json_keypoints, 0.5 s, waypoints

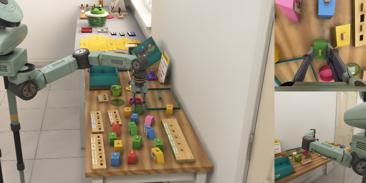R 806 92 33, 0 0 -100, -100 3 0, 31. Base. Camera 885 -1747 926, -4 92 -40, 100 6 3
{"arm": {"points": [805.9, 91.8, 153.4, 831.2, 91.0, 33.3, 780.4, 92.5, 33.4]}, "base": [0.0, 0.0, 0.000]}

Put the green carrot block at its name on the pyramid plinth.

{"arm": {"points": [805.7, 91.6, 230.4, 815.7, 91.2, 110.4, 795.4, 91.8, 110.4]}}
